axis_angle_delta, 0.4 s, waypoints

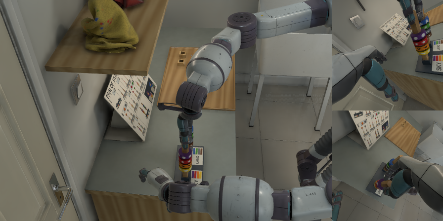R 681 318 240, -1 34 -94, 4 -94 -34, 22, tips 21 36 153, 34 78 154, 8 79 154. L 765 485 145, 17 -18 -97, -67 70 -25, 119, tips 22 14 152, 30 -130 154, 6 -130 154. Base. Camera 601 1229 1225, 12 -73 -67, -99 -12 -4

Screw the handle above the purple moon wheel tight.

right position: 0.0 0.0 0.0; rotation: 0.60 0.18 0.78 0.2; gripper: 3.3; thumb: 0.0 -0.6 0.0; index: 0.0 0.7 0.0; middle: 0.0 0.6 0.0
left position: 0.0 0.0 0.0; middle: 0.0 0.0 0.0
base: 0.0 0.0 0.0
